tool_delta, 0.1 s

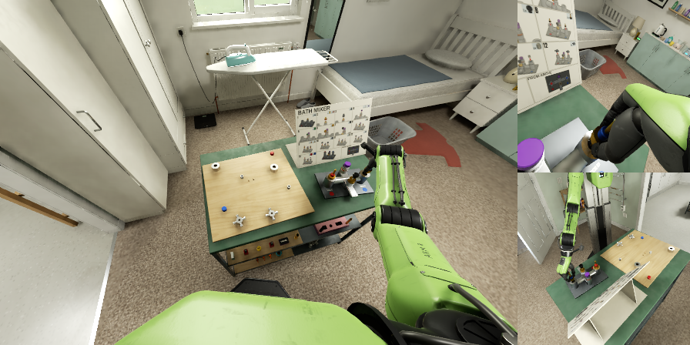R 512 627 499, -7 99 10, 83 0 56, 14, tips 15 25 124, 15 64 126, 7 44 63, -10 42 56. Base. Camera 734, 0 80 60, 100 0 0

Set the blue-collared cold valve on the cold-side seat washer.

R499500505500500499486t501513497i502488497m500500500r500500501 B500500500
